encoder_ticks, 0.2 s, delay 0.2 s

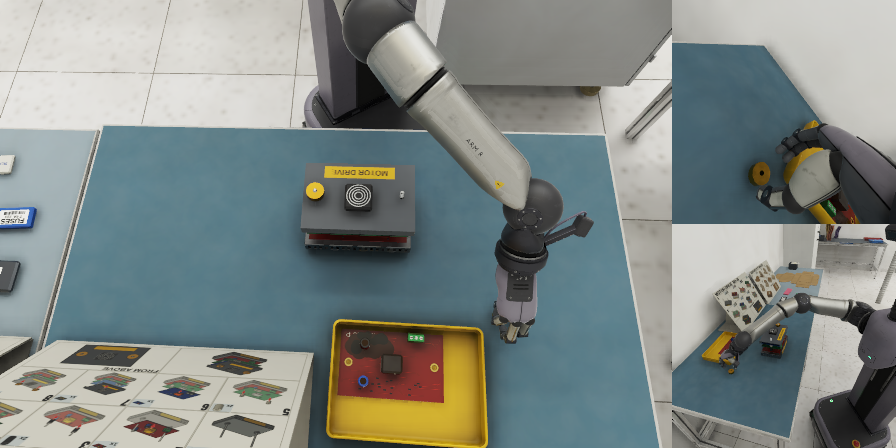R joints 107 19 40 53 -85 -49 69, 696 -205 44, -1 0 -100, 86 -51 -1, 41, tips 12 13 104, 20 66 105, 5 66 105, -8 34 55. Torso joints 621. Base. Camera 711 -471 775, -34 13 -93, 47 88 -5
3267,2265,2503,2654,1081,1492,2837,41,12,13,104,20,66,105,5,66,105,-8,34,55,621,0,0,2048

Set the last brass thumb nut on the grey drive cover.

3232,2253,2487,2640,1073,1524,2861,41,12,12,104,20,66,105,5,66,105,-8,34,54,621,0,0,2048
